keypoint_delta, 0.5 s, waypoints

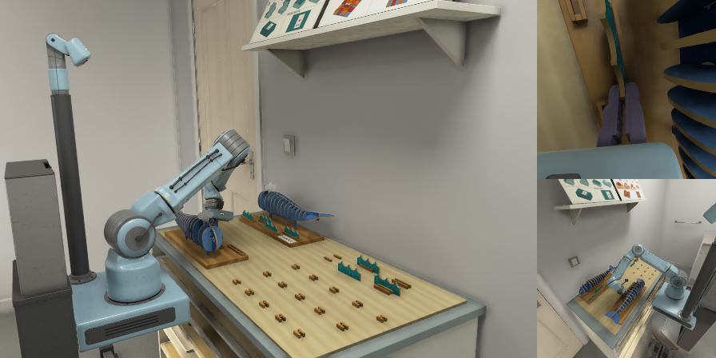R -221 501 1563, -2 87 -49, -82 -29 -50, 5. Base. Camera 1362, 0 19 98, 100 2 0

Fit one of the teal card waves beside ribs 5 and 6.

R498500502502499501509503506 B500500500
